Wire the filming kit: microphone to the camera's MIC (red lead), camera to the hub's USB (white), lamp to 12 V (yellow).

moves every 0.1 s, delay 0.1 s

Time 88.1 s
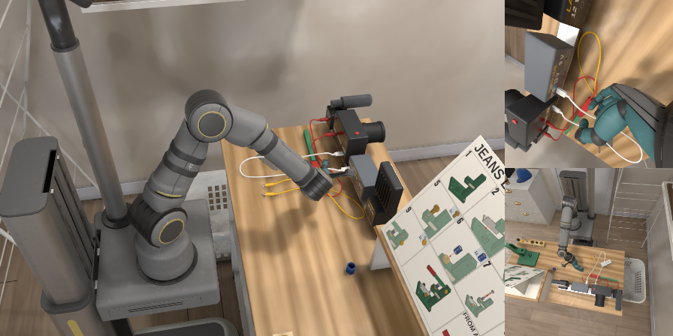C544 R552727483515510598505599489012t514522591i514556591m505537562e479646439

R512496503489471492500
R508496503489471491500
R504496503490471491500
R500497503491471490500
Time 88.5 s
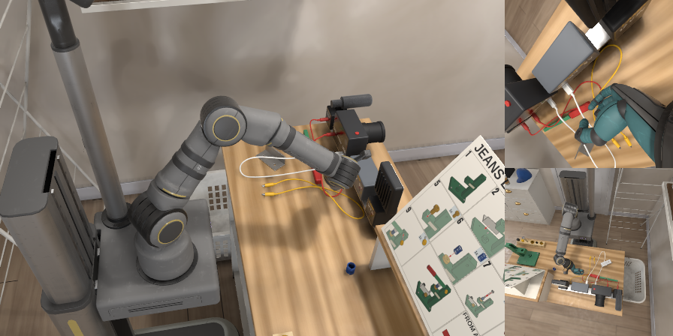C544 R554727485481524595521596480012t514522591i514556591m505537562e486652442

R495497502493471489500
R491498502494471488500
R489499502495471487500
R487501502496471487500
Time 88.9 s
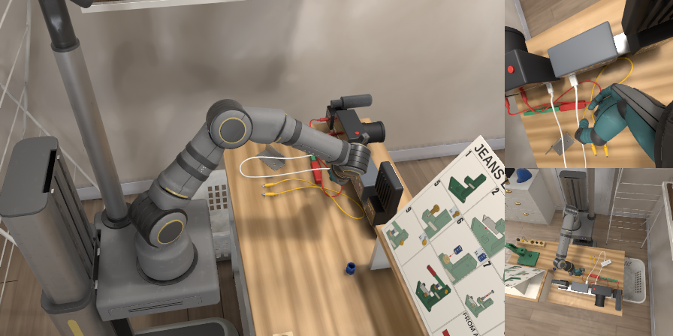C544 R552726485453537580541590482012t514522591i514556591m505537562e489655443

R487502501497471487500e498501506
R487502501498471487500
R487503501500471487500
R486504501501471487500
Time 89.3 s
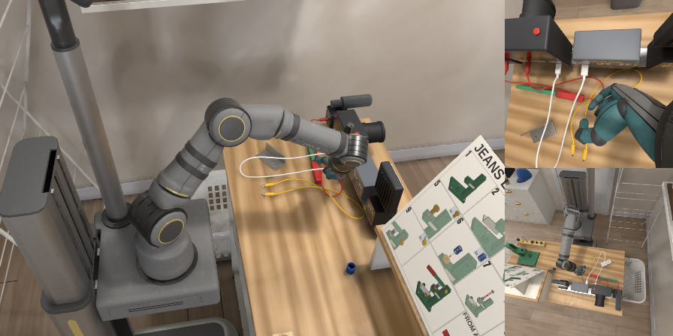C544 R546727485435549558559581498012t514522591i514556591m505537562e488655445

R486504500502471487500
R486504500503471487500
R485504501504471487500
R485505500506471487500
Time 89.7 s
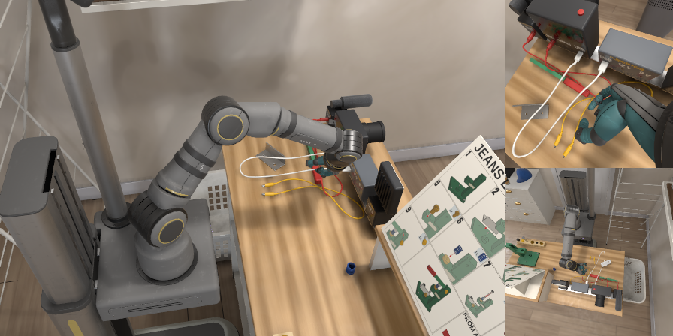C544 R541729485427559535568570523012t514522591i514556591m505537562e487654445

R485505500507471488500
R486505500508471489500
R486505500508471490500
R485506500509470491500e500500499
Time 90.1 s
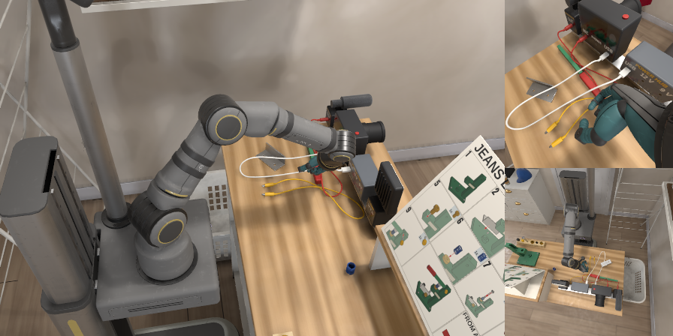C544 R536732484428568514563557553012t514522591i514556591m505537562e486652444

R485506499510470491500e501500499
R485506499512471492500e502501499
R485506499512471494500
R485506499513471495500
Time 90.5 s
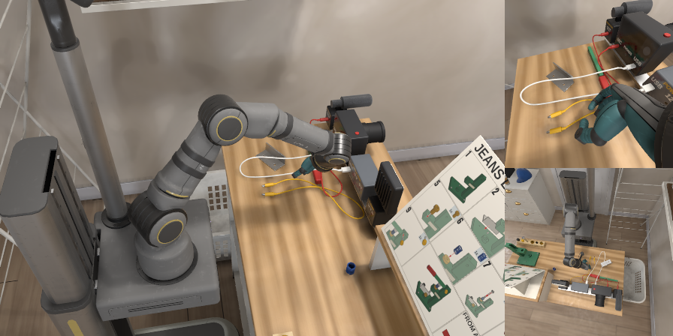C544 R530734484434575498544542579012t514522591i514556591m505537562e486652443

R485506499513471496500
R486506499513472497500
R488505499511476498500
R490504499509480499500
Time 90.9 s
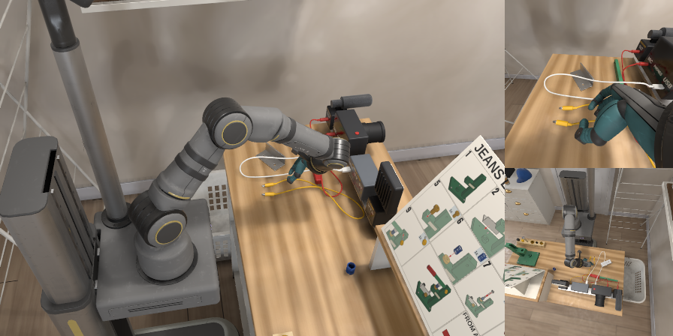C544 R525737483440579487514527595012t514522591i514556591m505537562e488654442

R492503499507484500500
R494503499506488500500
R496501499504492500500
hold
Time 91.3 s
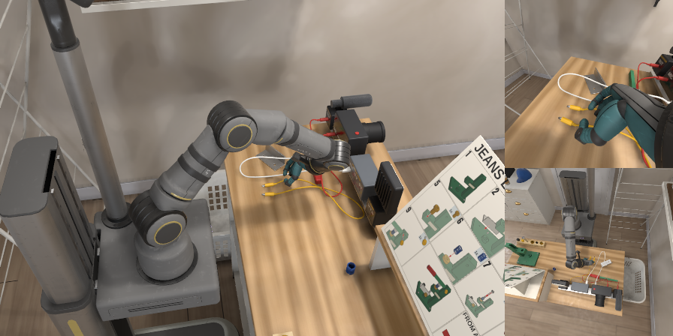C544 R523738483444581483496518598012t514522591i514556591m505537562e490656442

hold
hold
R490514498499501501500
R480528497499502501500
R476537497
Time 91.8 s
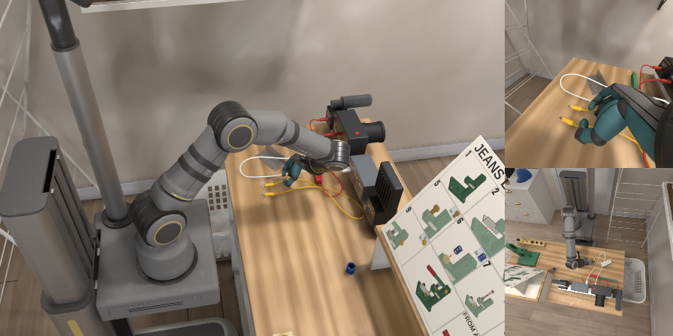C544 R522739483444581483494517598012t514522591i514556591m505537562e491656442

R480534498500502500500
R487528498
R492520498
R496511499
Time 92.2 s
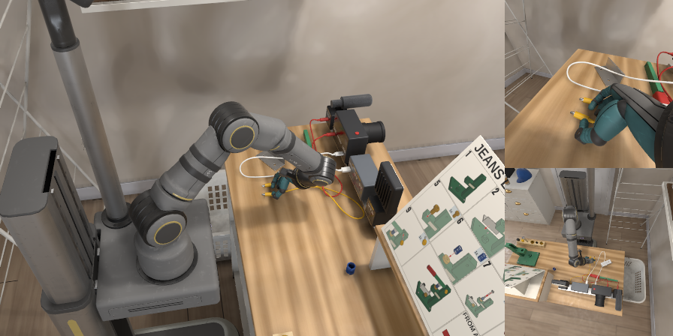C544 R514751482443580483496518598012t514522591i514556591m505537562e492657443

hold
Rt500502500i500499501
Rt500504500i500497502
Rt500504500
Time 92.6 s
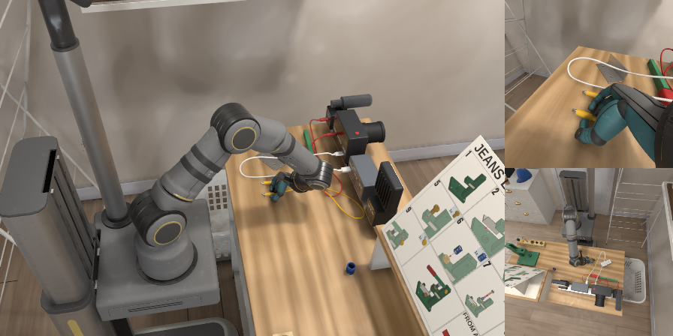C544 R513754482443581484497517598010t514523591i515555590m505537562e492658443

Rt500504500i500497502
Ri500496501
Rt500502500i500496501
Rt500502500i500496501
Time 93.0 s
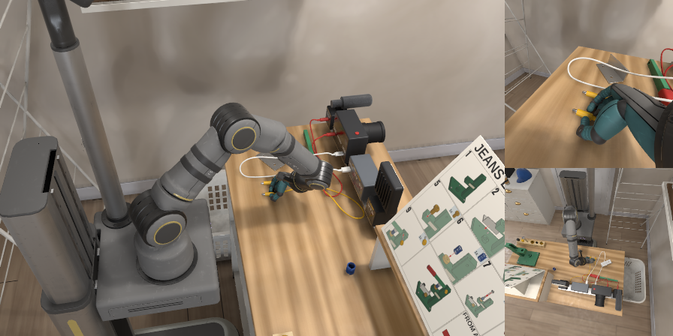C544 R513754482443581484497517598004t514527591i515550591m505537562e492658443

Rt500498500i500500501
Rt501507495i501493496m500500499
Rt502517489i503486490m500500497
Rt503522485i504481486
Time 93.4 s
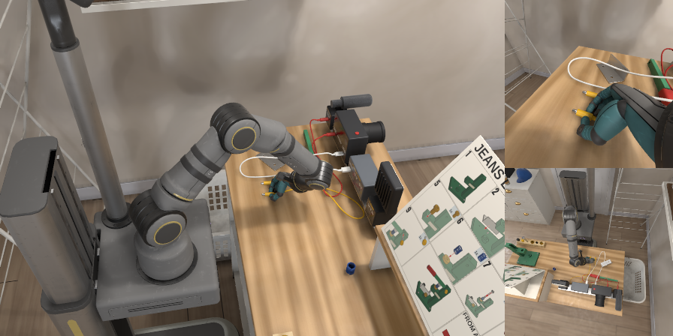C544 R513754482443580484496517598002t514528590i516547591m505537562e492658443

Rt503521486m500500497
Rt503523486i505480485m500500497
Rt503523485
Ri505479484m500500497
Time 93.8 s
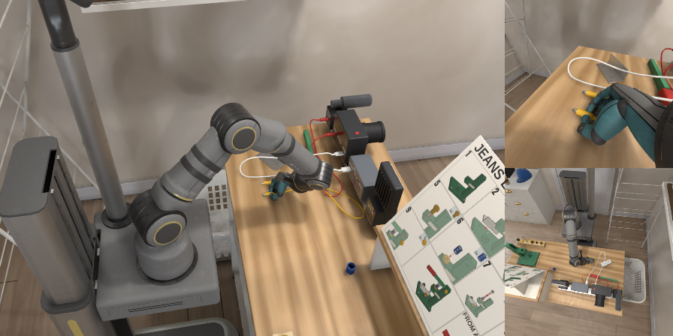C544 R513754482443581484497517598000t515529590i516547591m505537558e492658443

hold
R501499498499501500500
R505488497500505500500i505479483m500500498
R510474495500512500500
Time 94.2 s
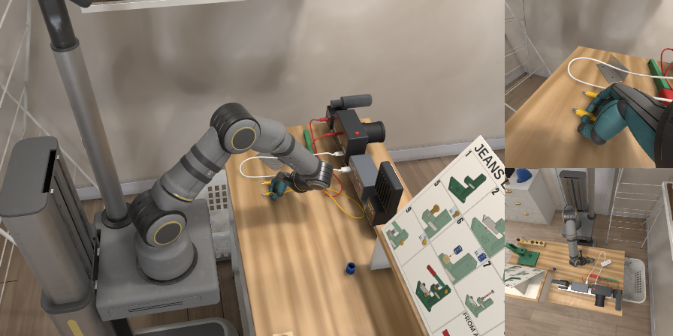C544 R513754482443581484497517598000t515530591i515547592m505537555e492658443

R512466493501520500500t503521486i505480484m500500498e482476486
R512466490501527499500t502517489i504483487m500501498e477473483
R510471489501531498500t501513493i503487491
R510473488501532498500t500510494i502489492
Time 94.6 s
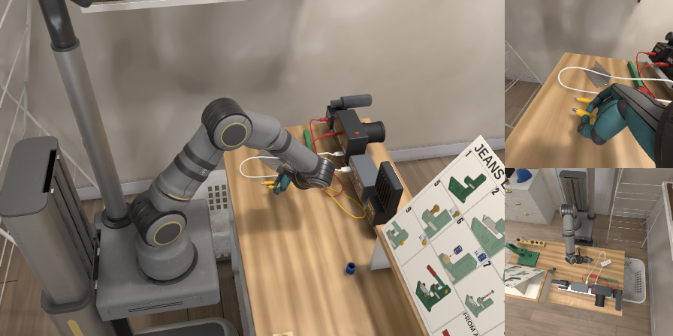C544 R517744481441581497517517597000t515530591i515547592m505537553e487651439

R508475488501532498500
R508477488501532498500i502489493
R508478488501532498500
R509480488500532498500t502512494i501488492
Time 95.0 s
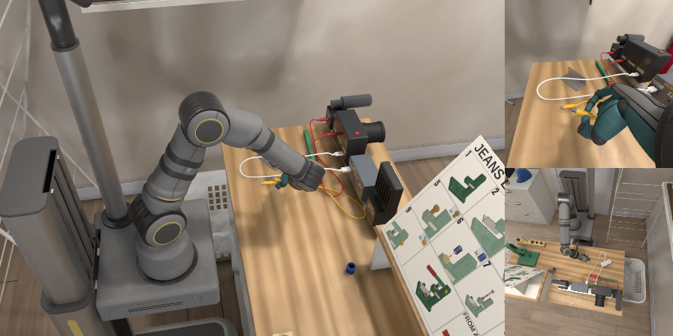C544 R520735477447582520554514583001t514529590i517547592m505538552e476642431

R509481487500532498500t502514492i503486490
R509483487500532497500t502511494i503488492
R510485486500532497500t501511495
R511487485499532497500
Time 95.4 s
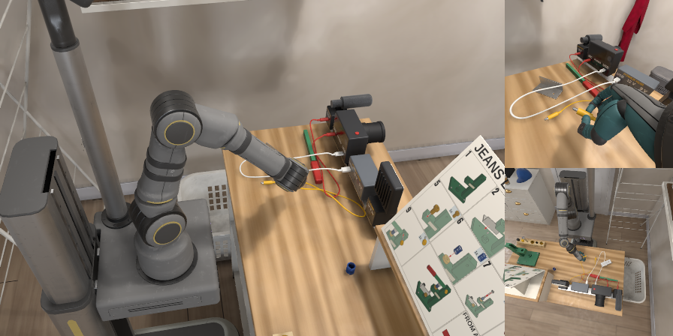C544 R524728474462584539583512555001t514529590i515547592m505538552e464636424

R512489484499532498500t501510495i502489493
R512491484498532498500t502511494i503488492
R513494484498532498500i502489492
R514497484498531498500t502513494i502487491
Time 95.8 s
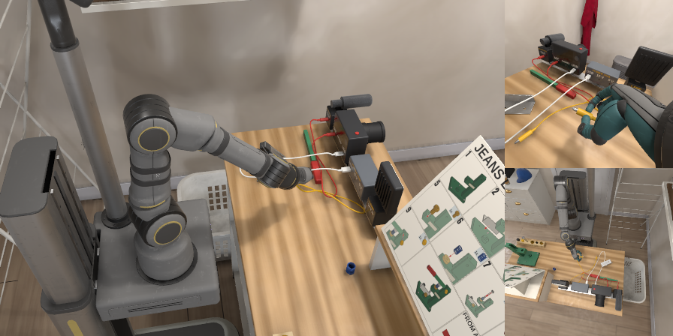C544 R528724469482585550598510518001t515529590i516547592m505538552e454635418

R512498486498525498500t501515492i503485489
R510499489499519498500t502517490i504483487
R508499492499515499500t501513493i503486490
R507499493500514499500t501510495i502489492
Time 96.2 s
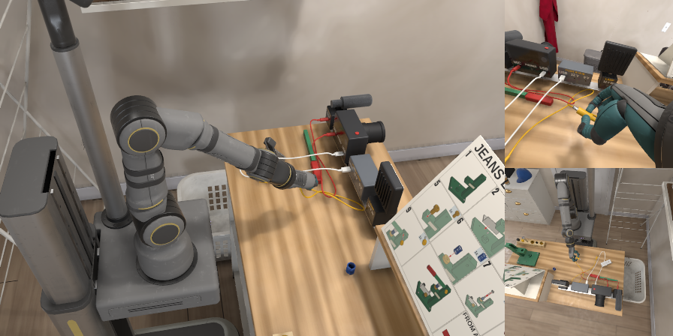C544 R533723464501586551599507486000t515529590i516547591m505538552e449634417

R507500493499515500500e490502525
R507501492499516500500e489504532
R509502491498518500500e488507538
R509504489498519500500e487510544
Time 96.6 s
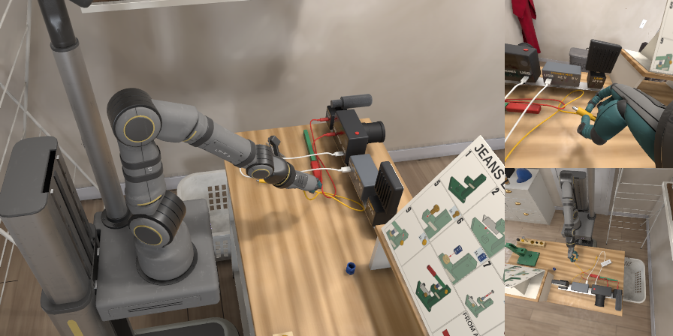C544 R536723462511586549595506469001t515529590i517547592m505538552e446635425

R510505489498522499500
R512507487498527499500
R513509486498531499500
R513512486497532500500t501512494i501488491
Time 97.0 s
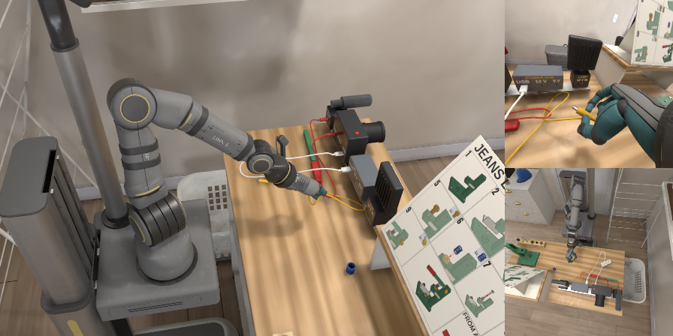C544 R540724457524587543583504444001t515529590i517547592m505538552e441640443

R513514487497532500500t502514492i502485489
R513516488497532500500t502517491i502484487
R517517489498532500500t503519489i504482485
R521519490498532500500t503521487i505480483
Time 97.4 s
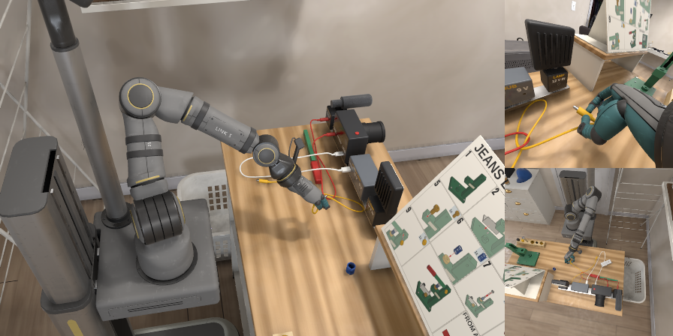C544 R545729453538588527555502416000t515529590i516547591m505538552e439658467

R532521493498528501500t503522486i505479482
R544522497498522501500e553541518
R546519500499514501500e554524506
R540514502e544513499
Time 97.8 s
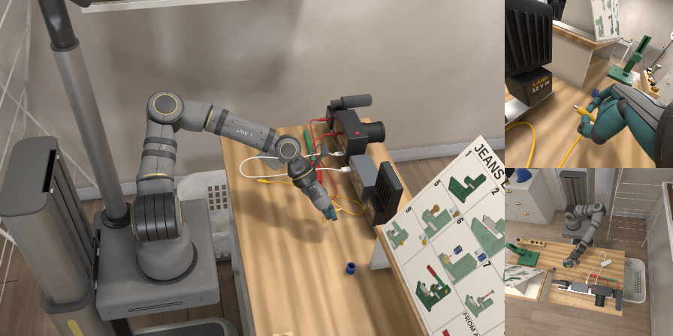C544 R555737450544589510522500402000t515530590i515547591m505538552e451677479

R525507502e525505497
R513502501
R504499500t503521486
Rt502517489i504482485
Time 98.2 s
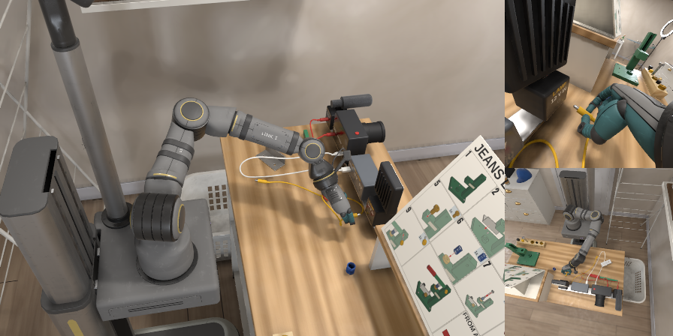C544 R566741450544589507516499401000t515530590i515547592m505538552e463681478

Rt501513493i503485489m500501499
Rt501509496i503489492
R504499500500500502500i502489492
R508499501500499506500m500499501
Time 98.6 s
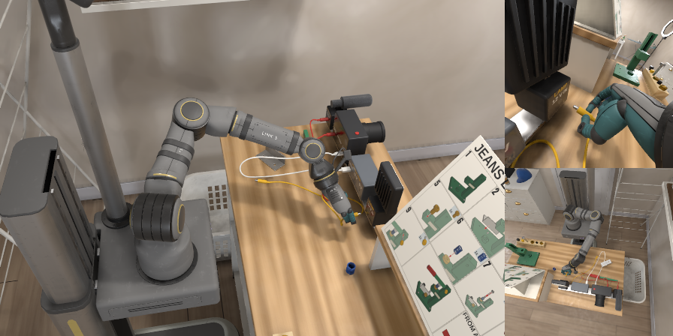C544 R566741451545589507517500401001t515530591i515547592m505539552e463681478

R512499502499499509500
R513500502499499511500
R510500502499499508500
R508500501
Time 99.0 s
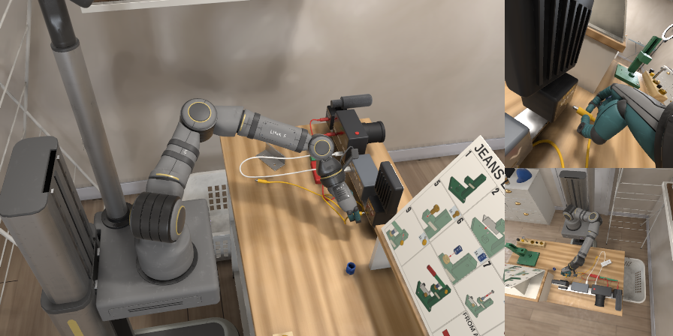C544 R569741451537593506517500402000t515529591i516547592m505538552e469680477

R504499500500500501500
hold
hold
R502500498
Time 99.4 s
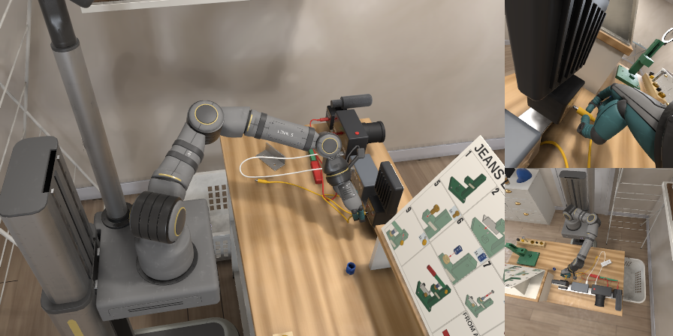C544 R571741452533594506517500402000t515529591i516547592m505538552e472681476

R503500498
R504500498
R503500499
R503500499
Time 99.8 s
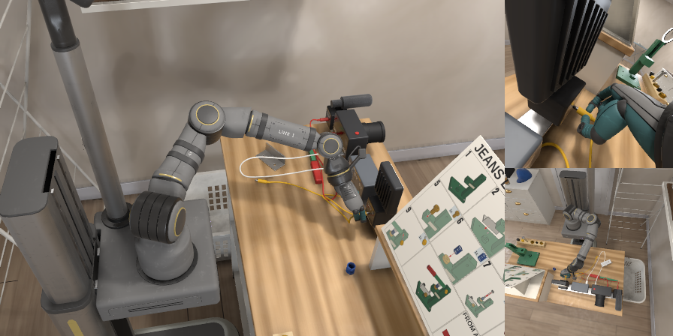C544 R572741452533594506517500402000t515529591i516547592m505538552e472681475

R503500499500500501500
R503499500499502504500
R504498501499504508500t501512494i503487490
R504498501499504507500t501514493i503485488
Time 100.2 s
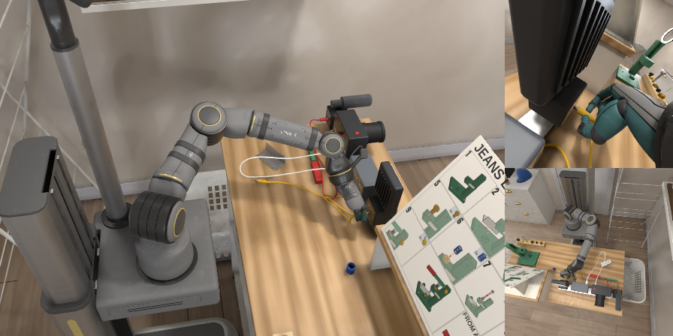C544 R572741452531595505516500401000t515529591i516547592m505538552e474681475

R505499500t502516491i504483486
Rt503518489i505481484
Rt503520488i505480482
Rt504521487i506479481
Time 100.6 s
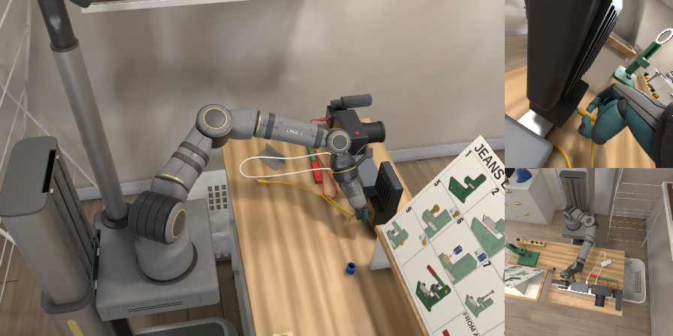C544 R573740452526596503513500401000t514530590i515547591m505538552e477682474

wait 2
R504500500
R505500500
R507500500
R508500500
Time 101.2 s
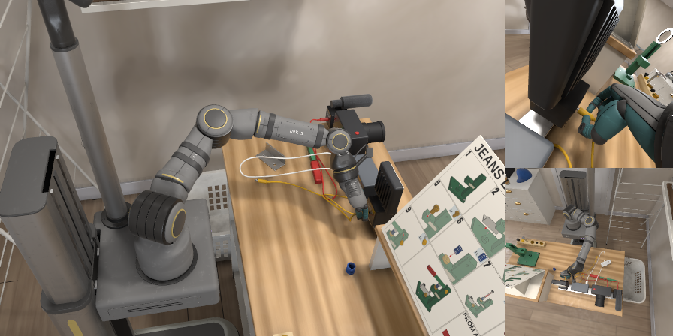C544 R573740452526596503513500401000t514530590i515547591m505538552e478682473

R509500501
R509501501
R509501501
hold
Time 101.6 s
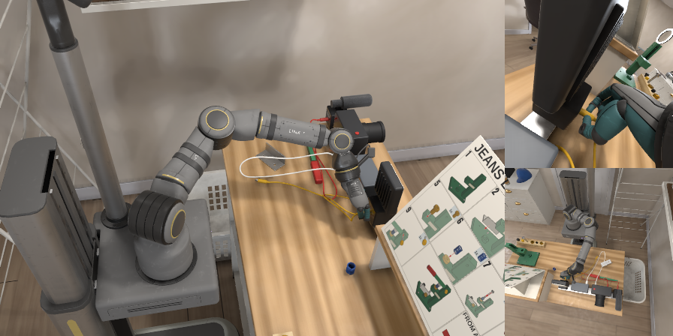C544 R574740452526597503513500401000t513530590i515547591m505538552e479683473

hold
hold
R502499500
R500499499t504516491i504483486
R499499499t501506498i501493496
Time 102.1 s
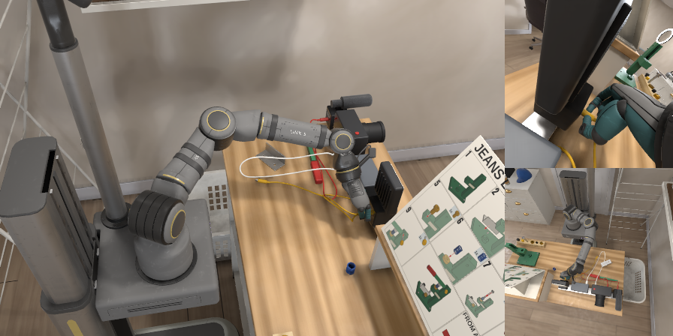C544 R575741452526596503513500401000t513530590i515547591m505538552e479683473

Rt500499500i500501500
Rt500499500
Rt500498500i500502500
Rt500498500i500502500
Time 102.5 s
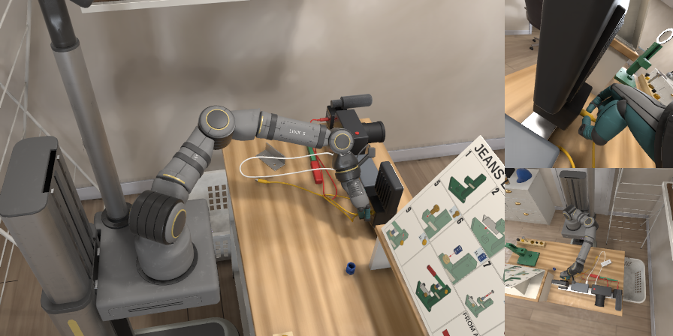C544 R574740452526596503513500401002t513528590i515549592m505538552e479683473

Rt500494500i499507500m500500502
Rt500493501i499507500m500499505
Rt501496500m500498506
Rm500499506
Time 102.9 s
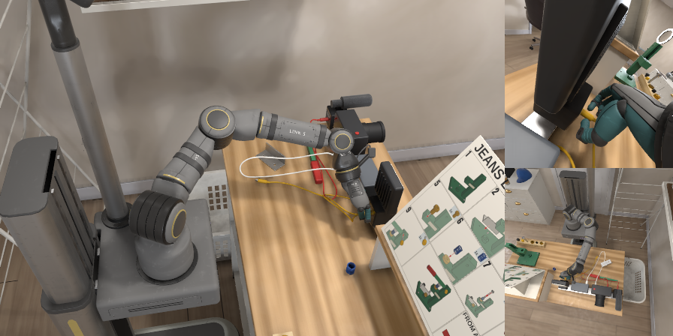C544 R574740452526596503513500401011t513523591i514555592m505537556e479683473

R499498499m500500505
R495490498t501500500
R488480497
R473472495
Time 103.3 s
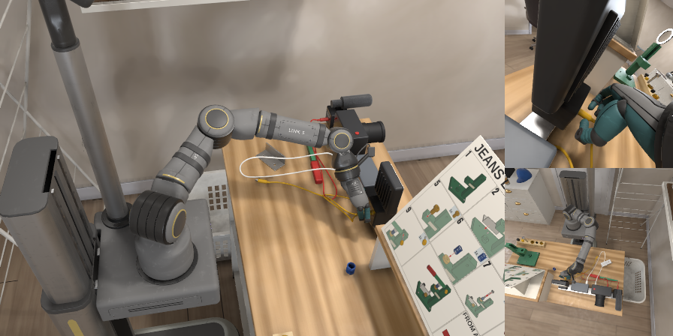C544 R573739452526596503514500401012t514522590i514557592m505536562e478682473

R459470492
R451472491
R453476491
R468485494
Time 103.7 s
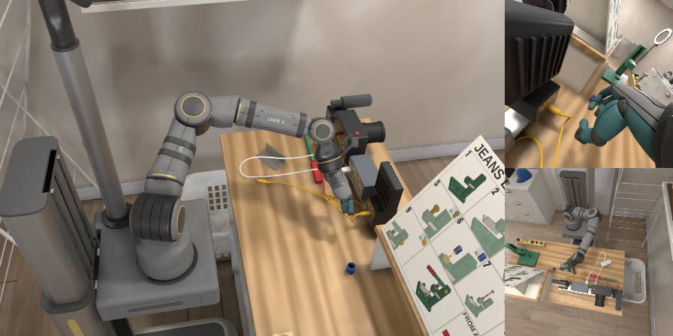C544 R560729450527596504514500401012t514522591i514557592m505536562e465674475

hold
R497499498
hold
hold
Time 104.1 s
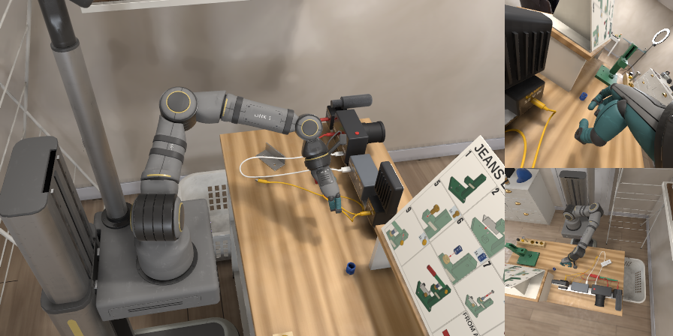C544 R554726449526596504514500401012t514522591i514557592m505536562e457670475

R497499503501494500500
R493499507501486499500
R488499512502477499500
R485499515502472499500
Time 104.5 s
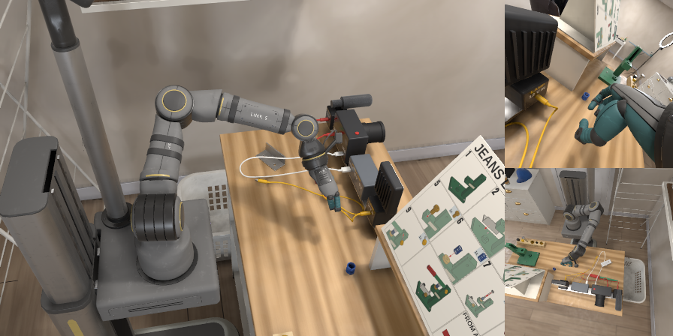C544 R552726451526596507523501403012t514522591i514557592m505536562e455669474

R484500517503469499500
R483500517503468499500e475465472
R484500517503468500500
R484500517503468500500
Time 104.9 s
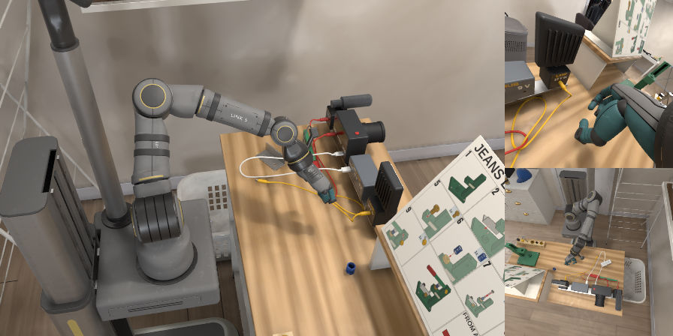C544 R546726457522596519558503419012t514522591i514557592m505536562e444659468

R485500518503468500500
R484500518503468500500
R485500518503468501500
R485499518503468501500
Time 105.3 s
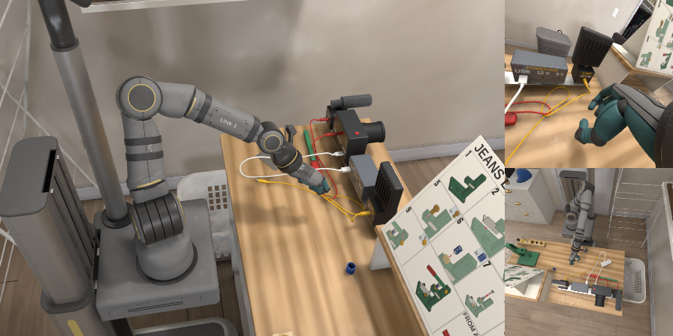C544 R540726464512595529585505448012t514522591i514557592m505536562e441646454

R485499518503468502500
R485499518503467502500
R486500518503467502500
R486502518503468502500
